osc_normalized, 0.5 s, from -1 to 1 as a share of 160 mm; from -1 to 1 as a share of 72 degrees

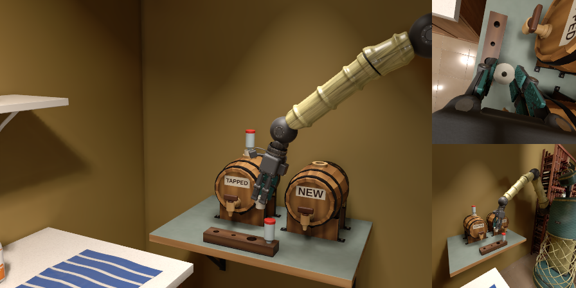R 860 -260 174, 28 -1 -96, -5 -100 -1, 37. Camera 406 1015 613, 43 -88 -20, -90 -44 1

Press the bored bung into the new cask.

[-0.217, -0.508, 0.505, 0.001, 0.002, -0.097, 1.00]
